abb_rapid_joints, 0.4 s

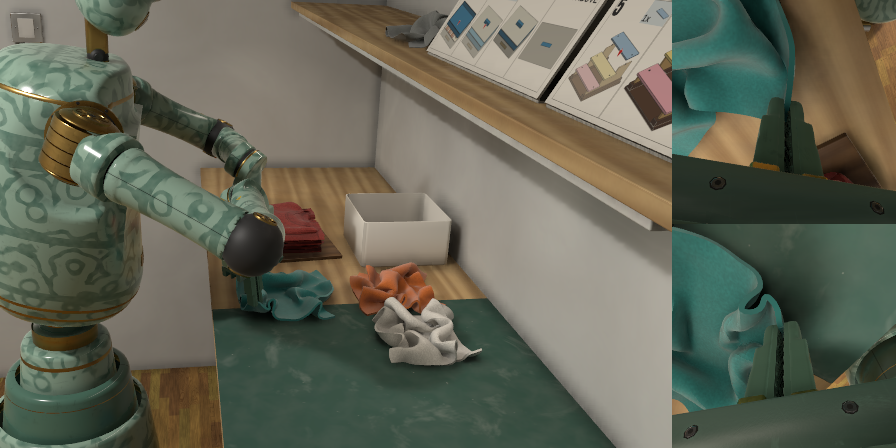R joints 78 35 -96 126 -152 96 -68, 373 -90 45, 11 11 -99, -74 -66 -15, 3. L joints 69 32 -82 122 100 -116 -8, 377 92 58, 4 -3 -100, -74 68 -5, 3. Torso joints 272. Base. Camera 232 -1400 693, 21 92 -35, 98 -20 5
T_ROB_R: MoveAbsJ [78.1,35.4,-96.0,125.8,-151.6,95.8,-67.6], vmax, fine, tool0;
T_ROB_R: g_MoveTo 3.1;
T_ROB_L: MoveAbsJ [69.3,32.3,-81.9,122.2,99.6,-115.6,-7.7], vmax, fine, tool0;
T_ROB_L: g_MoveTo 2.6;
Set_torso [271.5];
Set_base [0.0,0.0,0.0];

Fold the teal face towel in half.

T_ROB_R: MoveAbsJ [82.1,40.8,-89.2,132.0,-146.4,100.3,-61.9], vmax, fine, tool0;
T_ROB_R: g_MoveTo 4.5;
T_ROB_L: MoveAbsJ [74.6,35.2,-78.6,127.7,105.0,-115.6,4.7], vmax, fine, tool0;
T_ROB_L: g_MoveTo 0.0;
Set_base [-0.1,-0.1,0.0];
